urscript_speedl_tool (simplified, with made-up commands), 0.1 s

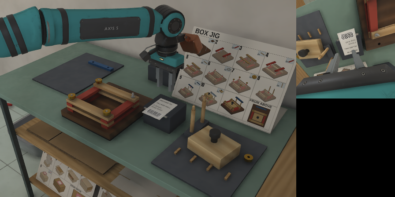R 54 553 945, 0 100 1, -75 -1 66, 39. Base. Camera 730, 0 54 84, 100 1 0

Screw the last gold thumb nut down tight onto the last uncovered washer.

speedl(in_tool([0.028, -0.215, 0.014, -0.03, -0.06, -0.92]), a=5)
rq_move(165)
set_base([0.000, 0.000, 0.00])
